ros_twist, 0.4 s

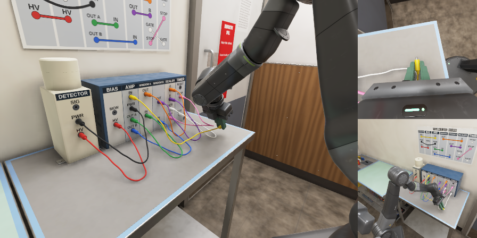R 139 -527 51, -42 -28 -87, -55 83 0, 13. Base. Camera 450 134 345, -18 -92 -36, -98 18 3

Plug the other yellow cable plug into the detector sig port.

twist: {linear: {x: 0.049, y: 0.109, z: 0.194}, angular: {x: 0.00, y: 0.00, z: 0.61}}
gripper: {position: 0.000}
cmd_vel: {linear: {x: 0.000, y: 0.000}, angular: {z: 0.000}}
